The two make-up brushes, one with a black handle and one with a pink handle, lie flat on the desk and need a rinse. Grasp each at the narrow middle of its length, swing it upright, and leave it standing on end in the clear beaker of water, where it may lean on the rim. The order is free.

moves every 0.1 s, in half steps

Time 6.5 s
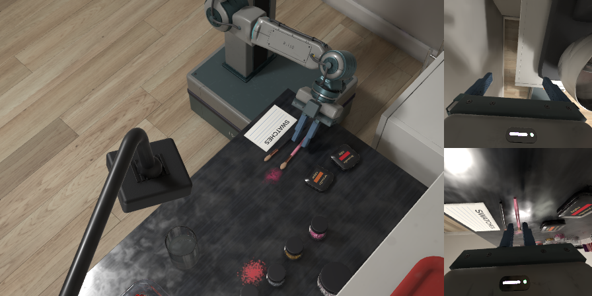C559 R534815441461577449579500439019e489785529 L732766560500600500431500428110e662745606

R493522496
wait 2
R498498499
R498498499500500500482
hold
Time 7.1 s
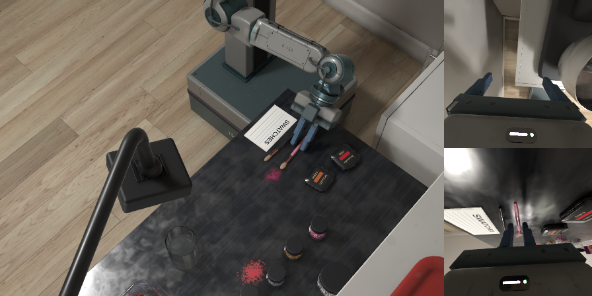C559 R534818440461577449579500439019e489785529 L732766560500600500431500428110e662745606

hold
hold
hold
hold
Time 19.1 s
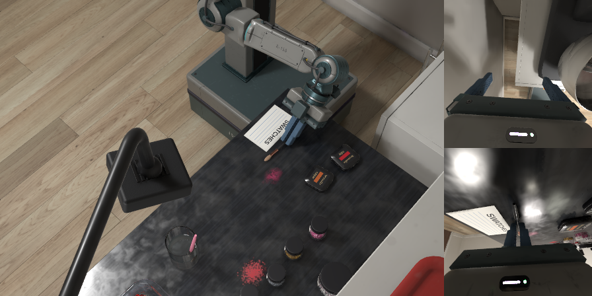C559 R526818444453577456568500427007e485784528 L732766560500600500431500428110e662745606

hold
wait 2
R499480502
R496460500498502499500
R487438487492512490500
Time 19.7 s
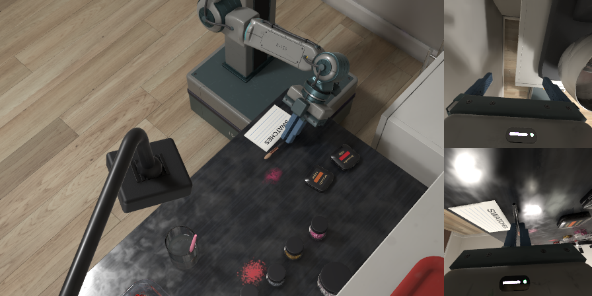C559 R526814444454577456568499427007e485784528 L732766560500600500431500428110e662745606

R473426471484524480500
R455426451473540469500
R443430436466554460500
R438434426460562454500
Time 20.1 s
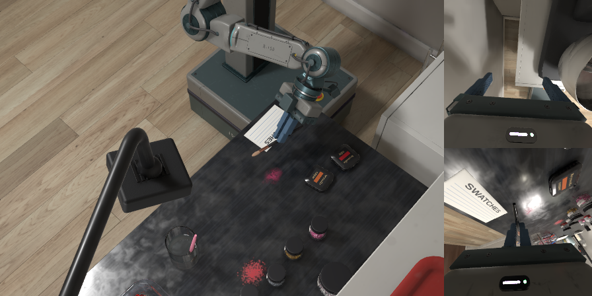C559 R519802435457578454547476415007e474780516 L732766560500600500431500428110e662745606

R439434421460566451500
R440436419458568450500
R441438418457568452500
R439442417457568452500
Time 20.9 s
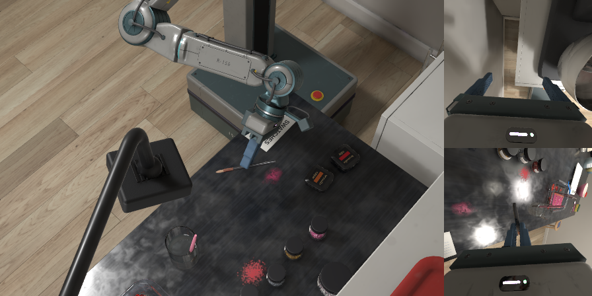C559 R499785407462576447455435439007e443750484 L732766560500600500431500428110e662745606

R435458423458570450500
R435458423459568448500
R432460424459566448500
R427462424459566448500
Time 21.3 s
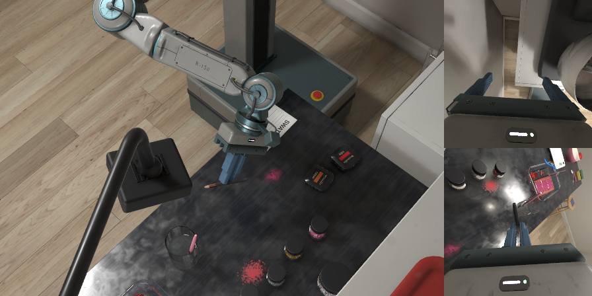C559 R488779394463574444420444479007e434730475 L732766560500600500431500428110e662745606

R426464425459568448500
R424468426459568448500
R423472430460566447500
R424474433461564449500
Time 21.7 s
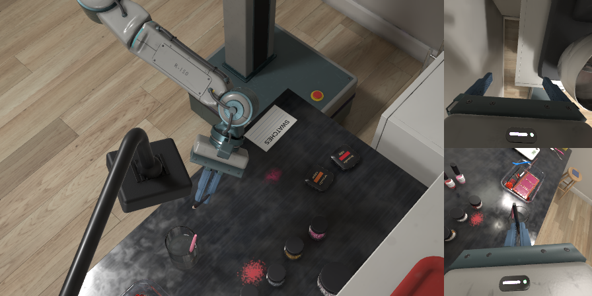C559 R475774381462572442407471523007e429710469 L732766560500600500431500428110e662745606

R429478436466558453500
R441486444474546462500
R453494454481532474500
R469498474488518485500
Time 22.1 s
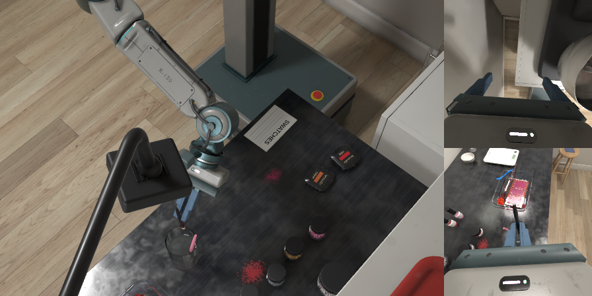C559 R466773372462571441413493548007e428700466 L732766560500600500431500428110e662745606

hold
hold
R498494503
hold
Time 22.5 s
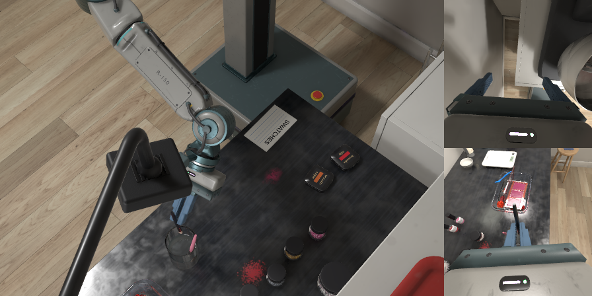C559 R464773371462571440414497551007e428701466 L732766560500600500431500428110e662745606

hold
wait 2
R500492507
hold
hold
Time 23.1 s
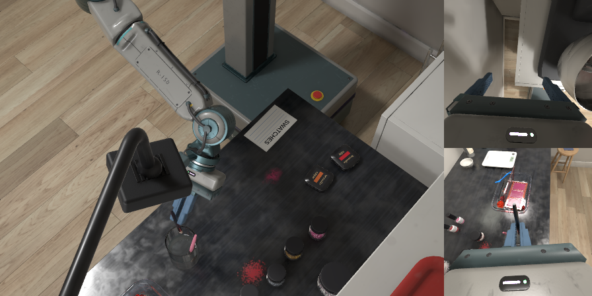C559 R464772371462571440414497551007e428700466 L732765559500600500431500428110e662745606

hold
hold
R490502494
R485508483
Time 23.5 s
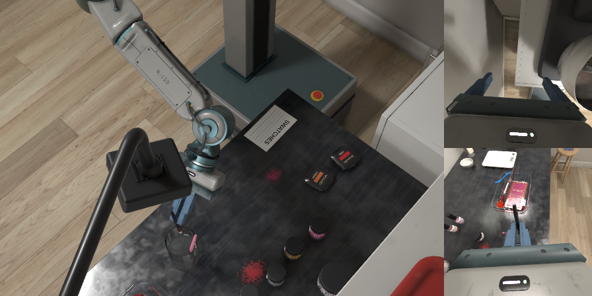C559 R464773370462571440414497551007e428700466 L732766560500600500431500428110e662745606

R481526478
R484542480498500499500
R490560489
R496568495
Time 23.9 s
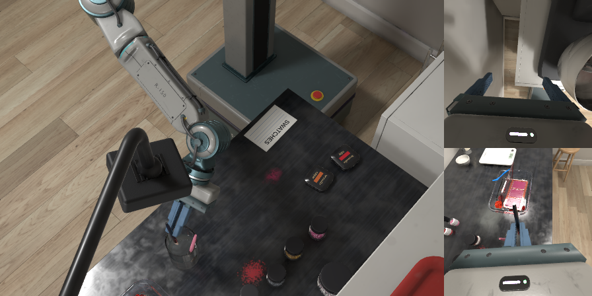C559 R461781367462571441414498551007e430714469 L732765560500600500431500428110e662745606

R499572502
R501568503
R500560504
R501550503
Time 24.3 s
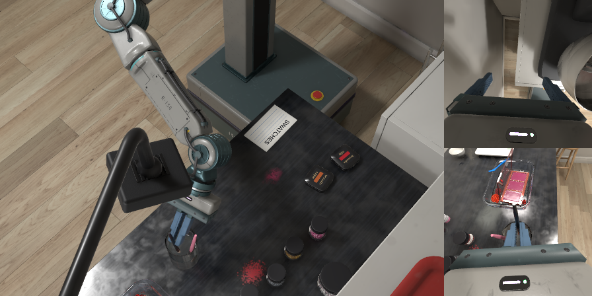C559 R461793366462571440414498551007e435729473 L732766560500600500431500428110e662745606

R501540503
R501530503
R500520504
R501510503500500500510
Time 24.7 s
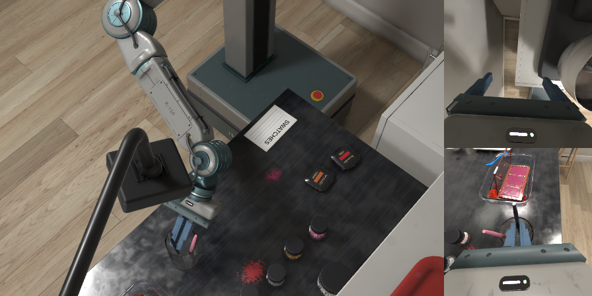C559 R461798366462571440414498551007e438735475 L732766560500600500431500428110e662745606

R501504503500500500508
hold
hold
hold
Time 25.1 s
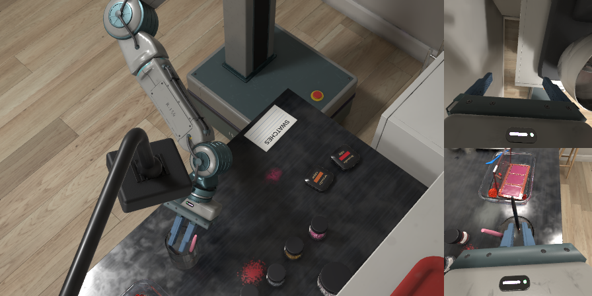C559 R461799366462571440414497551017e438736475 L732766560500600500431500428110e662745606

hold
hold
hold
hold
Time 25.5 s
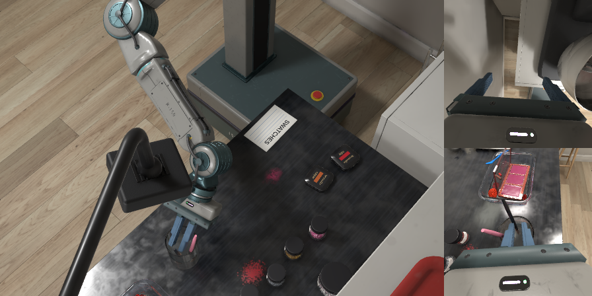C559 R461799366462571440414497551015e438736475 L732766560500600500431500428110e662745606

R499484502
R499468502
R500444504
R501426506
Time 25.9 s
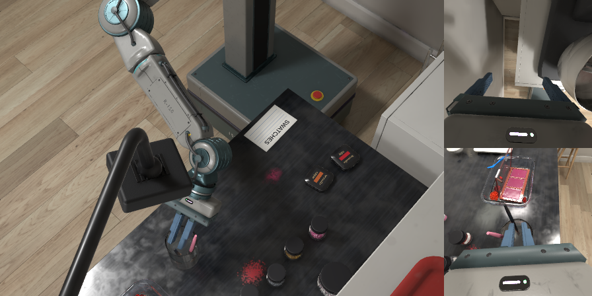C559 R461793366462571440414498551015e436733474 L732766559500600500431500428110e662745606

R509404508
R522390514500500500540
R542388524500500500540
R558396532500500500540
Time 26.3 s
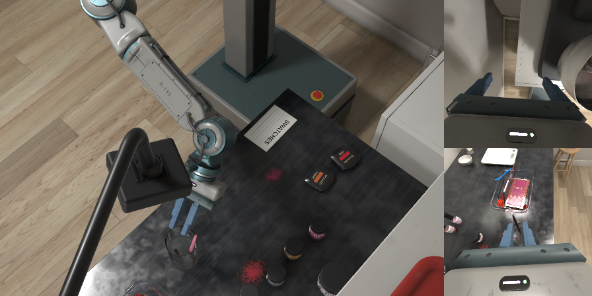C559 R466777369462571440414498551030e431717470 L732765560500600500431500428110e662745606

R566414534500500500540
R561434534500500500520
R550454526
R537468521
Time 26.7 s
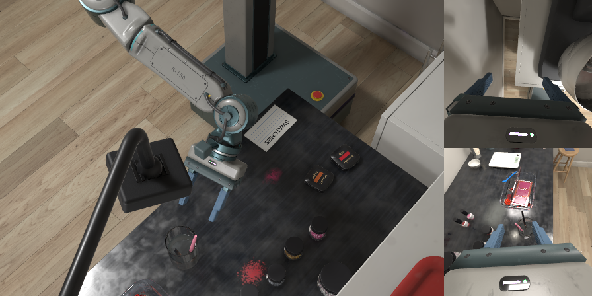C559 R475767373462571440414498551061e431711467 L732766560500600500431500428110e662745606

hold
R509490508
R501494506
hold
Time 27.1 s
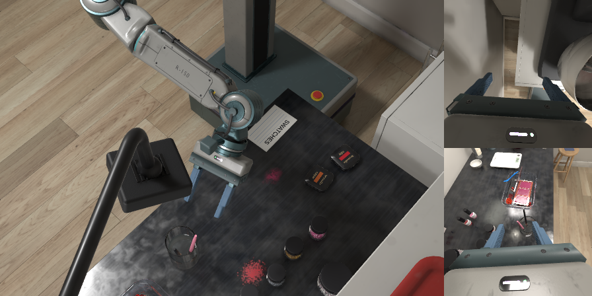C559 R478765374462571440414498551061e432712467 L732765560500600500431500428110e662745606

hold
hold
hold
hold
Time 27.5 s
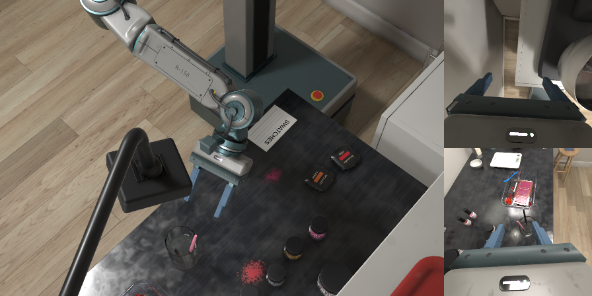C559 R478765374462571440414498551061e431712467 L732766560500600500431500428110e662745606

hold
hold
hold
hold
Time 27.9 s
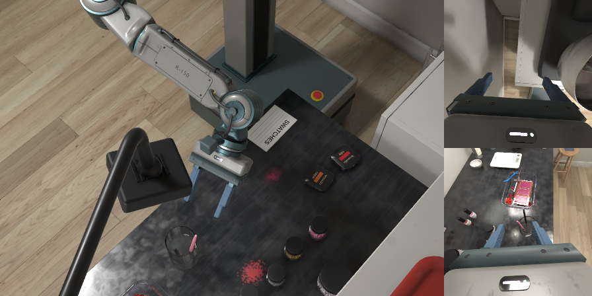C559 R478765374462571440414498551061e431712467 L732766560500600500431500428110e662745606

done
